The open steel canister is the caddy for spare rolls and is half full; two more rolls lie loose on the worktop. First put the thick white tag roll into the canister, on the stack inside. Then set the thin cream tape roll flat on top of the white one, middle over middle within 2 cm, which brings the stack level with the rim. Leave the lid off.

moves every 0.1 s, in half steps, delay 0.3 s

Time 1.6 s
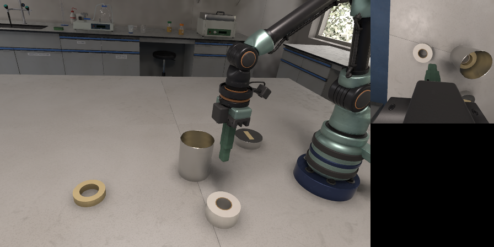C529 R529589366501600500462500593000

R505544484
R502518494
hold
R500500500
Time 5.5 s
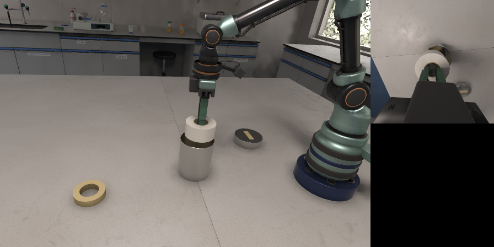C529 R516583397501600500500500600016

hold
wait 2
R500526500
R502554501
R503572502
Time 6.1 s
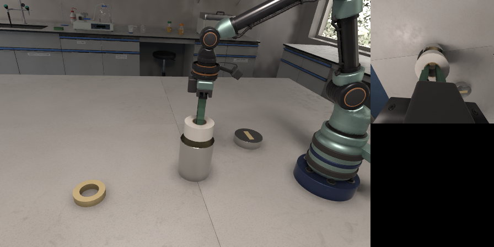C529 R515584399500600500503500600016

R502572501
R500558500
R500540500
R500520500
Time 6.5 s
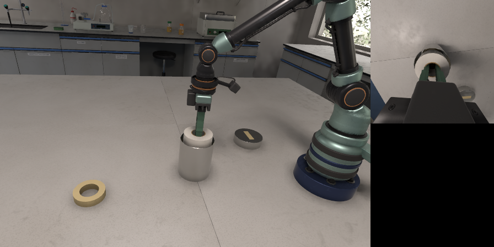C529 R516595399500600500503500600016

hold
hold
hold
R500500500500500500492
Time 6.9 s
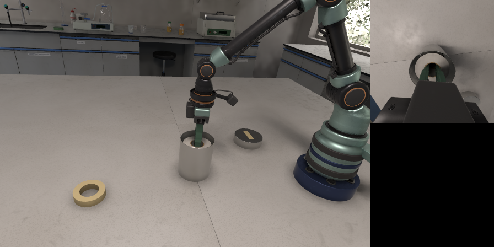C529 R516602399500600500503500600016

R500500500500500500492
R500500500500500500492
R500500500500500500495
hold
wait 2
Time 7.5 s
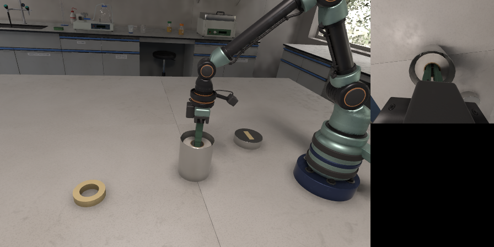C529 R516602399500600500503500600005

R500482500
R500456500
R481446495500500503500
R456452488501498508500
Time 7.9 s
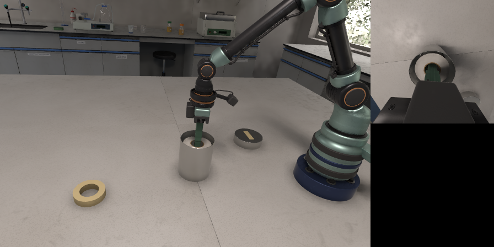C529 R516602399500600500503500600000

R428470479500494513500
R407486473499492517500
R396500467500492520500
R393506465500492520500
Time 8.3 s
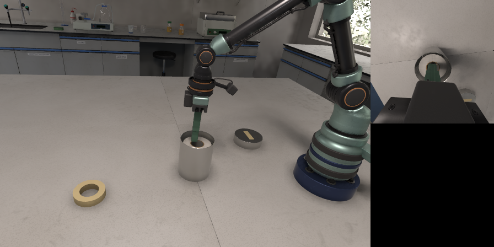C529 R511593398497600500502500600000

R396512461498492522500
R396518457498492522500
R399522454498492522500
R400524452498492522500
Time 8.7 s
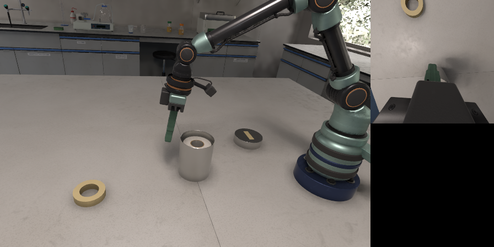C529 R491592392485599499496500600000

R403526452498492522500
R405532449497494520500
R409538447497494520500
R415544449498494519500
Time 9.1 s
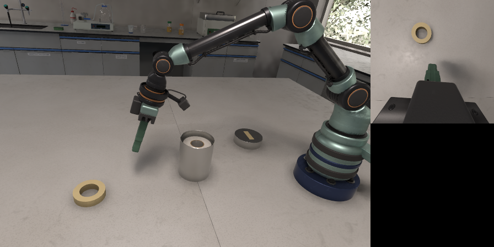C529 R470596383472596497491500600000

R434546458498494516500
R455546473499496512500
R477532484
R491516493
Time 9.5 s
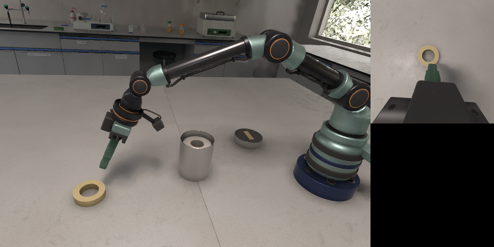C529 R452603372460591494486500599000

hold
hold
R494512501
R490526500
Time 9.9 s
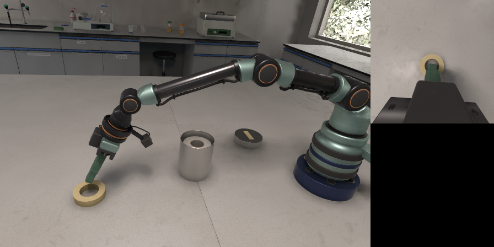C529 R445610368456589493484500599000

R493538499
R496540499
R498534499
R500526500
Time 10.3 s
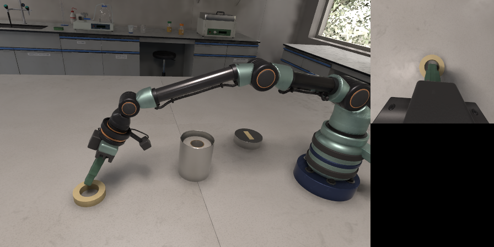C529 R444612368455589493484500599000

R500514500
R500508500500500500536
R500504500
R500504500
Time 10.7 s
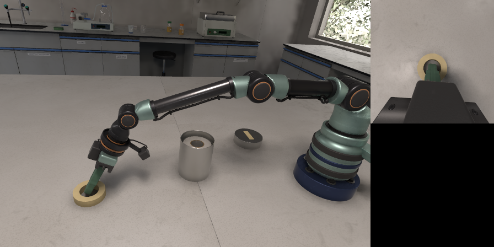C529 R444619368455589493484500599000

hold
hold
hold
hold
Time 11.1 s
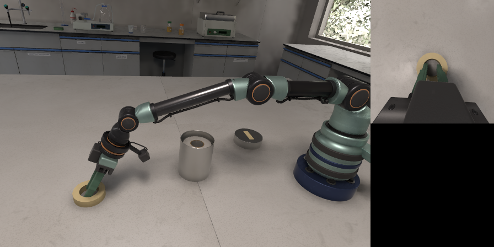C529 R444620368455589493484500599023

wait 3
R505474507
R513448510
R524432518500502500500
R539440525500504500500
R553442534500504500500
R565442541500504500500
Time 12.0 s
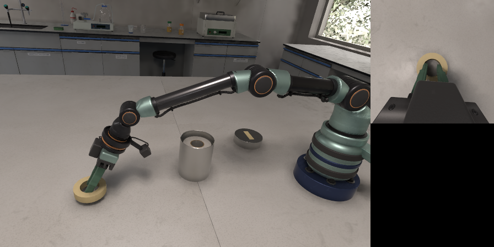C529 R445615369455589493484500599024

R577444545500506500500
R584448545500508497500
R587452545500508497500
R588456546501506498500
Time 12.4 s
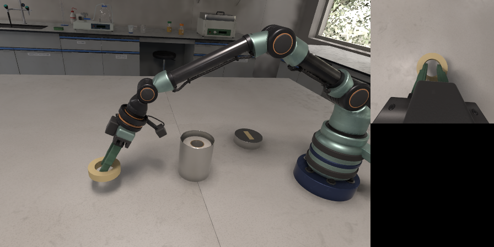C529 R455603375454589494487500599024

R592460544501506498500
R594462543500508497500
R598466541500508497500
R597470538501508498500
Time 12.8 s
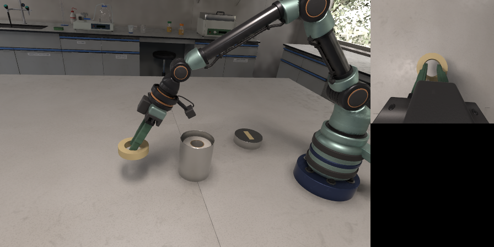C529 R473592384454589496492500600024

R600476538501508498500
R601482533500508497500
R595492528500508497500
R572508521
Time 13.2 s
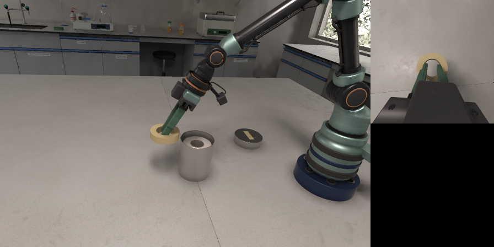C529 R496585393454589499498500600024

R546518516501502498500
R521514509
hold
hold
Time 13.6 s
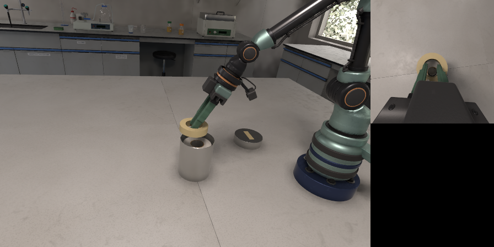C529 R512584398454589501502500600024

hold
R500524500
R500548500
R502552501
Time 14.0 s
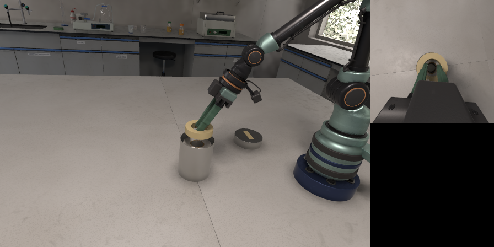C529 R515586399454589501502500600024

R502538501500502500500
R500520500
hold
hold
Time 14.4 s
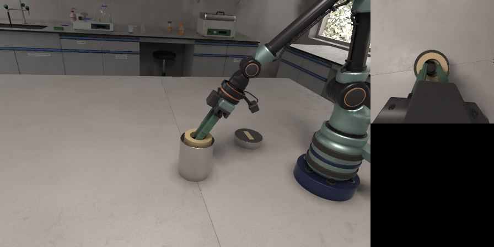C529 R515594399455589501503500600024

hold
R502502501500500500490
R502502501500500500490
R500502500500500500492
R499500502500500500486
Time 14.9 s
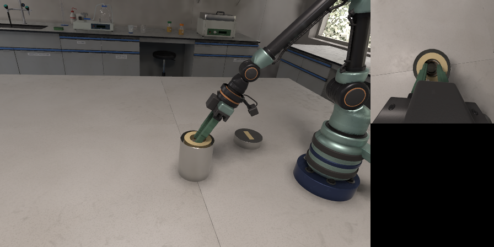C529 R515595399455589501503500600024

hold
hold
R500496500
R500478500
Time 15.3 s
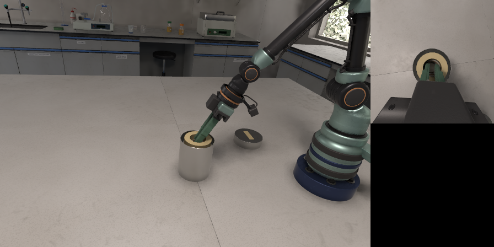C529 R515596399455589501503500600000

R501456498
R504432498
R508416499500500500540
R517410501500500500540
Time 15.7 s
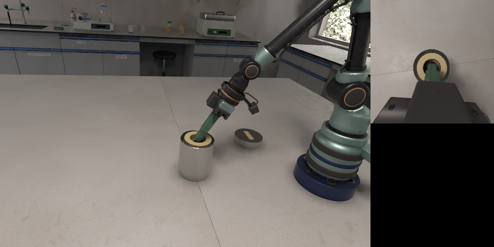C529 R515593399454589501503500600000

R524416501500500500540
R524432499500500500540
R518450499500500500540
R511474499
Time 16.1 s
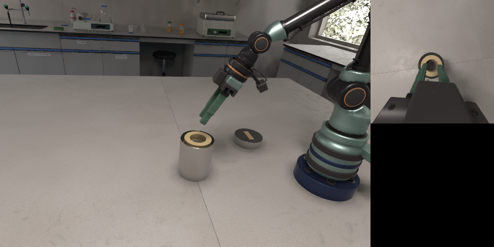C529 R518576399454589501503500600040

hold
R500500500
R500500500
hold
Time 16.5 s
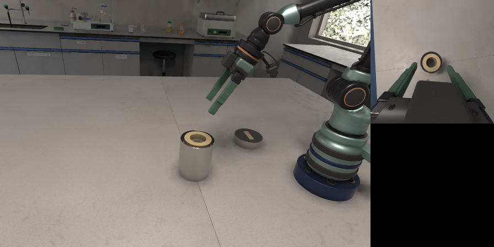C529 R521567399454589501503500600080

hold
hold
hold
hold
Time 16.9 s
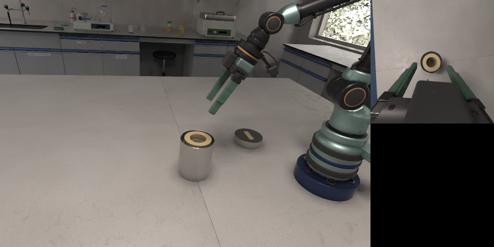C529 R521567399454589501503500600080

hold
hold
hold
hold
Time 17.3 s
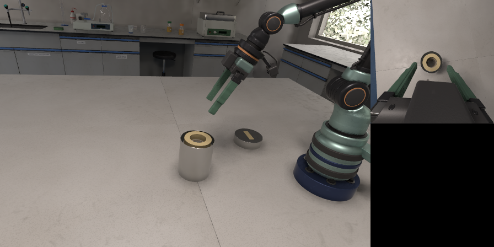C529 R521567399454589501503500600080

done
